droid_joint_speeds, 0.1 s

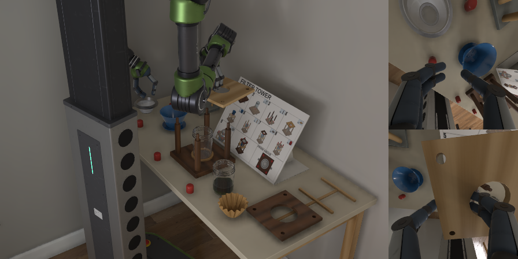R joints -19 -6 119 37 -95 121, 401 -39 306, 0 0 -100, -4 -100 0, 55, tips 0 -36 144, 12 36 147, -12 36 147. L joints 41 -11 95 55 -94 83, 375 305 159, 11 -25 -96, 54 -80 27, 28, tips 0 23 145, 12 -22 147, -12 -22 147. Torso joints 824. Base. Camera -962 -1190 1170, 63 57 -52, 67 -74 0

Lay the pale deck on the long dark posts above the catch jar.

[0.00, 0.03, -0.04, 0.00, 0.00, 0.00, 0.68, 0.000, 0.000, 0.000, 0.000, 0.000, 0.000, 0.000, 0.000, 0.000, -0.01, 0.02, -0.03, 0.00, 0.01, 0.01, 0.77, 0.000, 0.000, 0.000, 0.000, 0.000, 0.000, 0.000, 0.000, 0.000, 0.000, -0.101, 0.008, -0.51]
